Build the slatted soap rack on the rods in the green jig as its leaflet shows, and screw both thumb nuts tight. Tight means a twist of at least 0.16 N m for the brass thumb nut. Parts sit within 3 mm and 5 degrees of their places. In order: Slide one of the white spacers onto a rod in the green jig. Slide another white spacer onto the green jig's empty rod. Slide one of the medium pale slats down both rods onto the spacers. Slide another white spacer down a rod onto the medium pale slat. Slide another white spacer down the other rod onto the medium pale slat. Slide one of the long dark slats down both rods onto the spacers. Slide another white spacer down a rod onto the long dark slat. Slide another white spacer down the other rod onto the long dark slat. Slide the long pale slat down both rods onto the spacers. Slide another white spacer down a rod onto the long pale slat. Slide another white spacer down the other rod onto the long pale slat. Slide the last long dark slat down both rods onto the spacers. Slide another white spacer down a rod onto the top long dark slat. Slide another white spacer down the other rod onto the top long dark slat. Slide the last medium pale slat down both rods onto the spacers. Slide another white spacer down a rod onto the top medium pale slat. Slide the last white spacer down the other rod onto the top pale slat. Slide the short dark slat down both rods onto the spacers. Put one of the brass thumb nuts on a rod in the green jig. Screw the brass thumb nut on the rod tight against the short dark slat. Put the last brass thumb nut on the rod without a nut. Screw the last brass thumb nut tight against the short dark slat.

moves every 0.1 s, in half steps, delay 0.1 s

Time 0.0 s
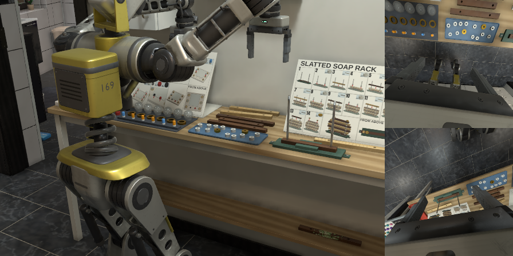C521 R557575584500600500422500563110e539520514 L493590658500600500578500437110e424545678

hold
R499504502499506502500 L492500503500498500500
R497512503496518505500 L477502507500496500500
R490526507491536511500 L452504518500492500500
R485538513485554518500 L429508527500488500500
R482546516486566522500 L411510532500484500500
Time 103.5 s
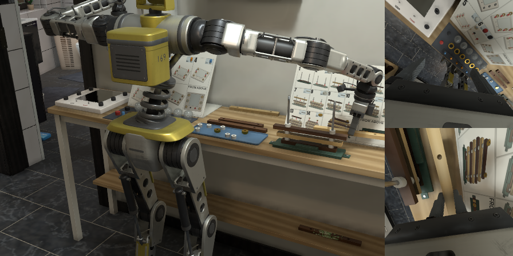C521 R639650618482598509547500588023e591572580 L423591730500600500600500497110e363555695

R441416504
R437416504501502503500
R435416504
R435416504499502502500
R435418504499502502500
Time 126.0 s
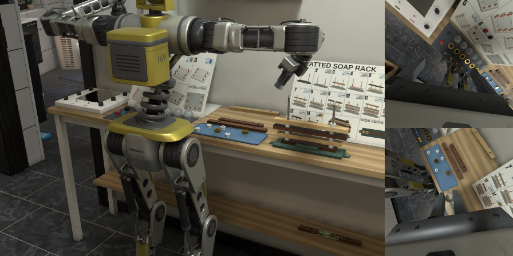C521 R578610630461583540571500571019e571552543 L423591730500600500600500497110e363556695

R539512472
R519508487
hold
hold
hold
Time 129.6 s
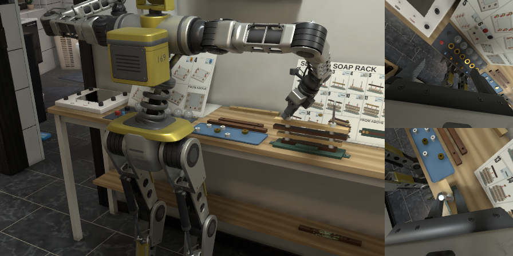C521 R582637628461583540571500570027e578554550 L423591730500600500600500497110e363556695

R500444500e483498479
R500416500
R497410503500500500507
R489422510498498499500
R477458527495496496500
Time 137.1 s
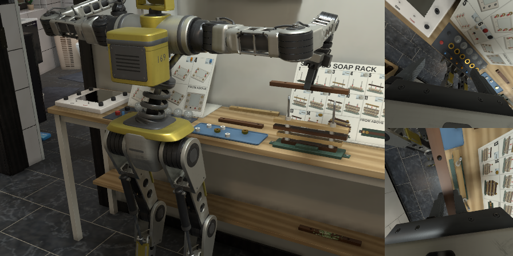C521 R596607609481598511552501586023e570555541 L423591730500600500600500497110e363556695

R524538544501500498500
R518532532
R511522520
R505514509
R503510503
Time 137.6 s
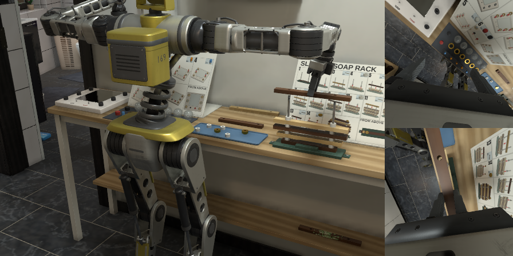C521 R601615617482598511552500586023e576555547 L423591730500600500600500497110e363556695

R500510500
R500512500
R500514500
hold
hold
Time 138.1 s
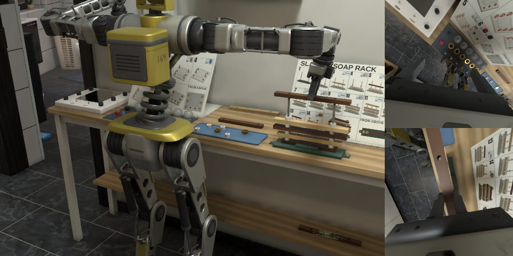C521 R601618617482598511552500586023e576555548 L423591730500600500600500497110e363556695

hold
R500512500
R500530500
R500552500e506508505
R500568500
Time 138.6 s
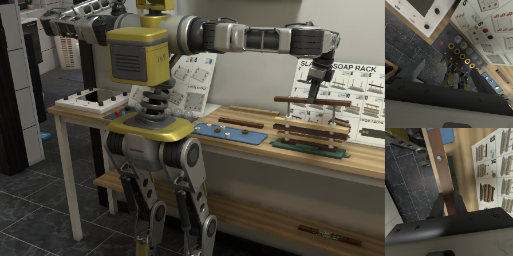C521 R601622617483598510552500586023e577555548 L423591730500600500600500497110e363555695

R500568500
R498558499
R500534500
R500516500
R500508500
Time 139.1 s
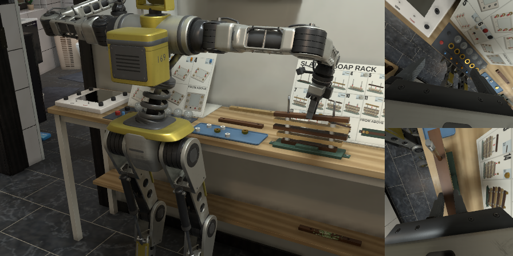C521 R601635617481598512552500585023e579557551 L423591730500600500600500497110e363556695

R500506500
hold
hold
R500502500497500497514
R500502500497500497509
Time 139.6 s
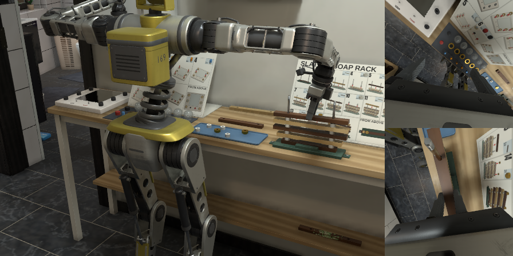C521 R601636617481598512552500586029e579557551 L423591730500600500600500497110e363556695

R500498500
R500482500500500500500
R498464499
R487448499502498501505
R470442498503498503490
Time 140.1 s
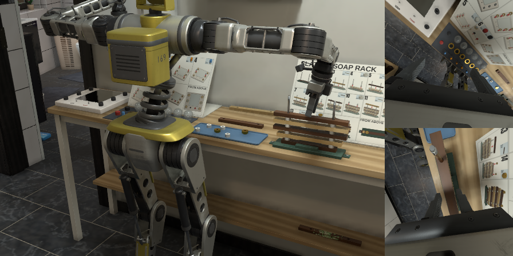C521 R600631617482598511552500586032e578556550 L423591730500600500600500497110e363556695

R437460498503494508500
R409486498504492511500e476500471
R398508513505490513500e486502483
R400520532507490514500e506506505
R406532548507490514500
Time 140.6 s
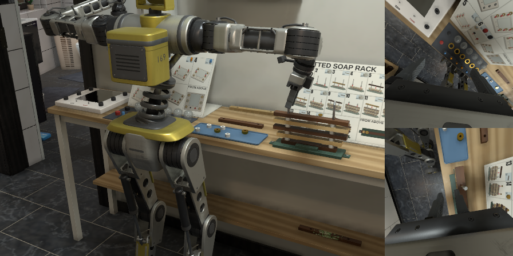C521 R576626620472595514545500589027e573556545 L423591730500600500600500497110e363555695

R410536558507490514500
R411538561507488514500
R413538562507488514500
R413538562505490513500
R410538563505490513500
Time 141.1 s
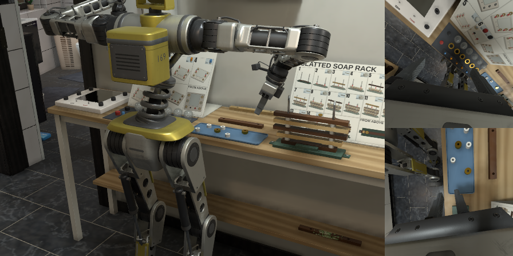C521 R552636636459590515535500594027e586560562 L423591730500600500600500497110e363555695

R411538561505490513500
R416540561505490513500
R425544554505492513500
R438548545504494511500
R464544526502496505500
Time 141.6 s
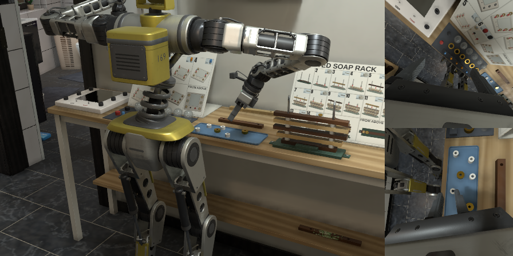C521 R532647650448584514527501596027e592569583 L423591730500600500600500497110e363555695

R489534510
R501518503
R502506501
hold
hold
R500500500
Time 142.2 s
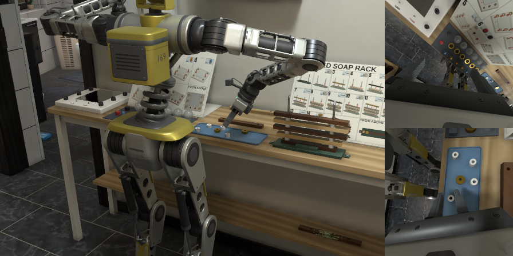C521 R529653653446583514526500597027e592574590 L423591730500600500600500497110e363555695

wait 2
R500506500502492501500
R500512500502484501500
R499522497500476500500e500508529
R500528496500470500500e499510537
R501530498500474500500
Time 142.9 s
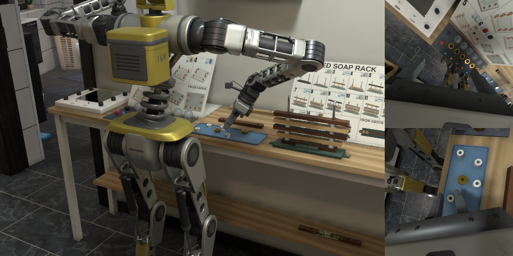C521 R528657652444583507512500599027e592575594 L423591730500600500600500497110e363555695

R501530498500482500500
R499524497500490500500
R500516500
hold
hold
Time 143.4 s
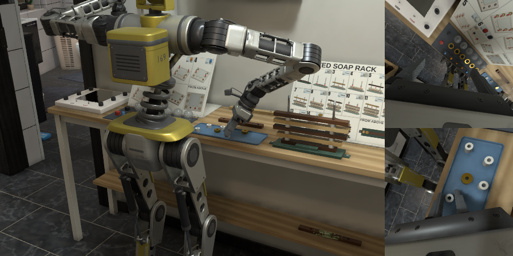C521 R528663652444583500500500600027e591579599 L423591730500600500600500497110e363555695

R500500500
hold
R500500500500500500489
hold
hold
hold
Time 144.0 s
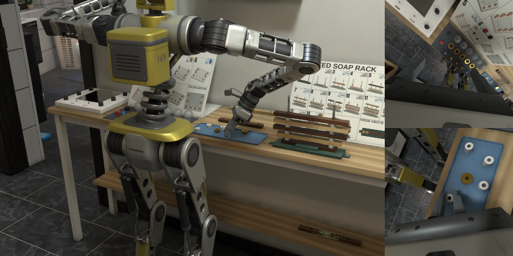C521 R528663652444583500500500600019e591579600 L423591730500600500600500497110e363555695

hold
R500500500500500500496
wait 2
R500488500
R505472498500502500500
R518452490500506500500
R535438481500510500500
R552432473500514500500
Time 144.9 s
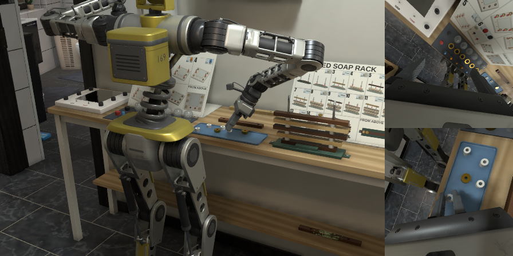C521 R531655651444583503504499600019e592575596 L423591730500600500600500497110e363555695

R563430467499516502500
R567428464499518502500
R569428463500520500500
R569430463500520500500
R569430463499518502500
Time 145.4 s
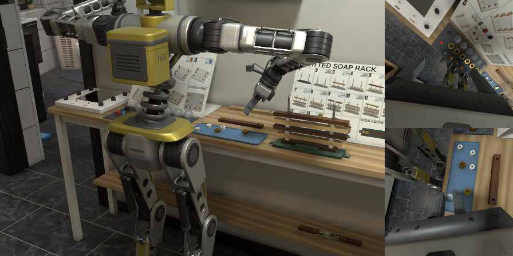C521 R549635641446583513521499598019e589563571 L423591730500600500600500497110e363555695

R571428464499518502500
R573428465498520499500
R571430464498520499500
R572434462499518502500e469498453
R577448460499518502500
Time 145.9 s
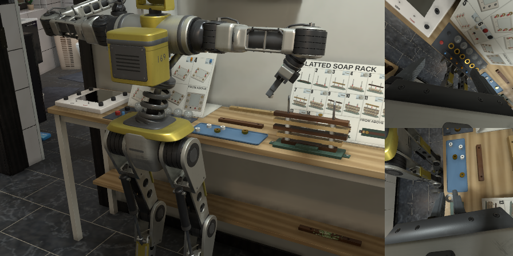C521 R570614630449583523540500592019e578557549 L423591730500600500600500497110e363556695

R583466456500520500500
R589484453500520500500
R594496452500520500500
R595500451500520500500
R596502449498518499500
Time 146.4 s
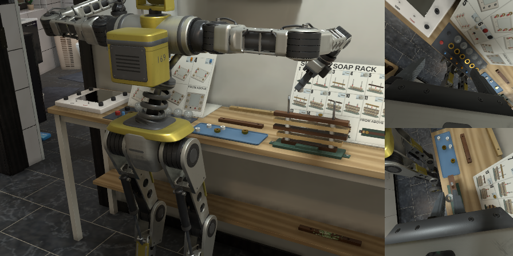C521 R595609617453582533557499582019e574556545 L423591730500600500600500497110e363556695

R595502451498518499500e511506509
R594504452498520499500e515510516
R586508455498518499500
R572514462498514499500
R545518479501510498500
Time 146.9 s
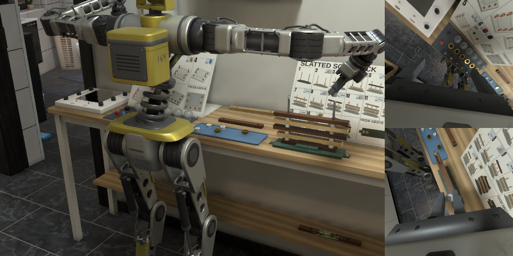C521 R617610605459582539569500573019e576557548 L423591730500600500600500497110e363555695

R521520492
hold
R502504501498500499500
hold
hold
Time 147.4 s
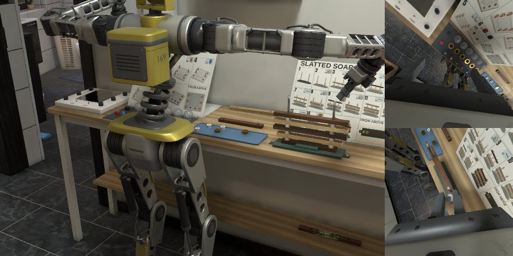C521 R621613603461583540571500570019e578557550 L423591730500600500600500497110e363555695

hold
R491500509
R481502518
R480502520
R483500519
R487500514
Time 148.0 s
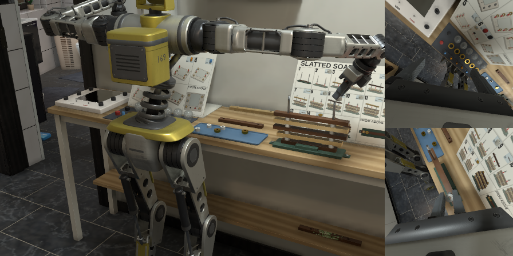C521 R618613606461583540571500570019e578557549 L423591730500600500600500497110e363555695

R492502507
R497506503
R500510500
R500512500
R500512500
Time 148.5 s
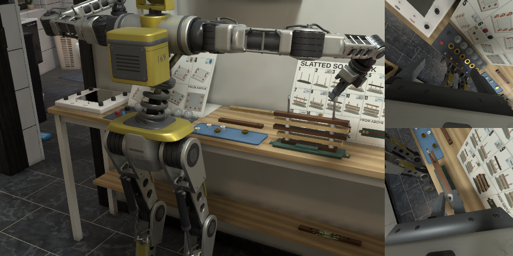C521 R616614608461583540571500570019e577557549 L423591730500600500600500497110e363555695

R500508500
hold
hold
hold
R500518500
R500540500
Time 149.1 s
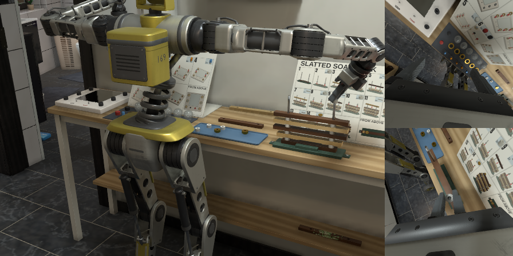C521 R616616608461583540571500570019e577557549 L423591730500600500600500497110e363555695

R500560500
R500566500
R500548500
R500526500
hold
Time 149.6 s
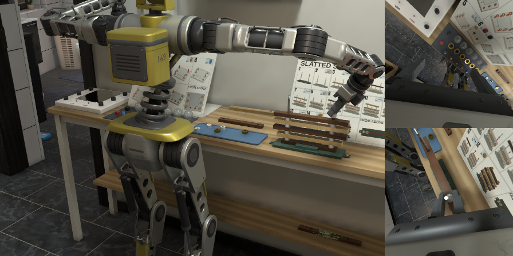C521 R616631608460583540571500570019e580558553 L423591730500600500600500497110e363555695

hold
hold
R500500500500500500514
R500500500500500500509
hold
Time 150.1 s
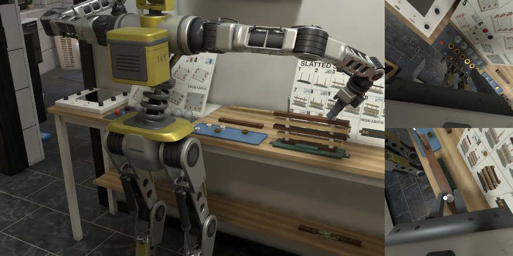C521 R616631608461583540571500570032e580558553 L423591730500600500600500497110e363555695

hold
R500490500
R500472500
R500446500
R497420501
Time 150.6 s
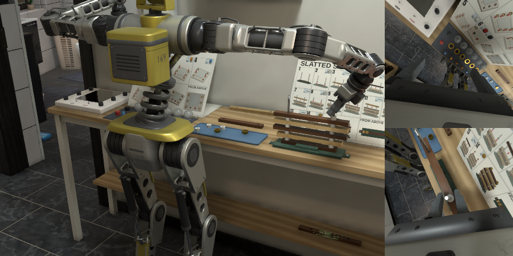C521 R616627608461583540571500570028e580557552 L423591730500600500600500497110e363555695

R479420502500498500500e480500471
R452444505499494502500
R425470510499492502500
R406488515500490500500
R398500518502488501500
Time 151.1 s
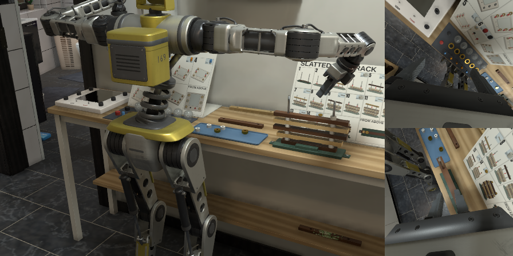C521 R601612610459583537567500574028e571556542 L423591730500600500600500497110e363555695

R398508522501488503500e472500474
R402518533499488502500e486506487
R410528545500488500500
R415536552502490501500
R416538554501490503500
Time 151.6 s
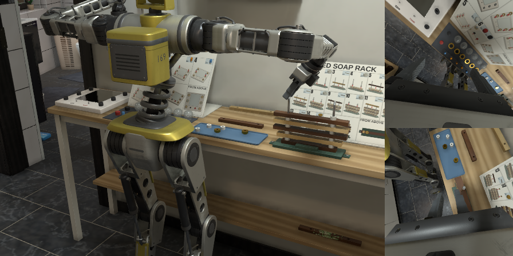C521 R575617620455583533559500581028e568556540 L423591730500600500600500497110e363555695

R416538554500488500500
R416538554500488500500
R416538554502490501500
R418538555502490501500
R418538555500488500500
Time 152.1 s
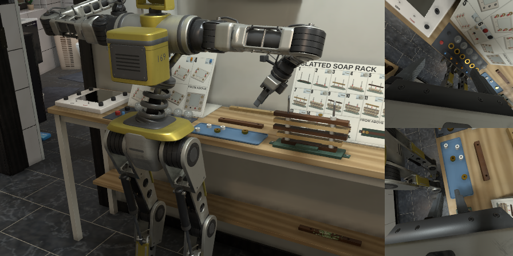C521 R554627634452583528550500586028e577556549 L423591730500600500600500497110e363555695

R416538554500488500500
R416536554500490500500
R419536553500490500500
R419538553502488501500e529534616
R418538555502490501500e517538622
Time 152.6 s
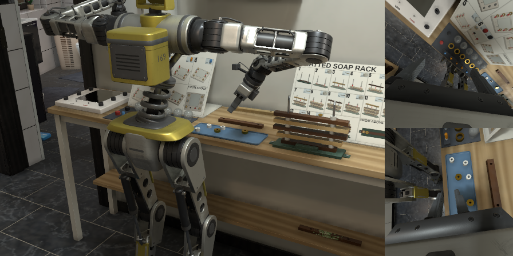C521 R531638649448583522540501591028e590565574 L423591730500600500600500497110e363555695

R420536556501490498500
R418538555501490498500
R419538553500490500500
R421536554500490500500
R433532547501490498500
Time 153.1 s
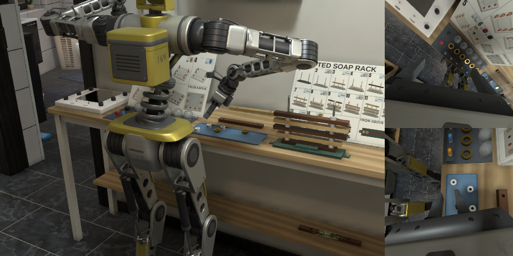C521 R506649666446583516530500596028e588580614 L423591730500600500600500497110e363556695

R452522533
R474512519502496501500e483510534
hold
R500502500500500500500
hold
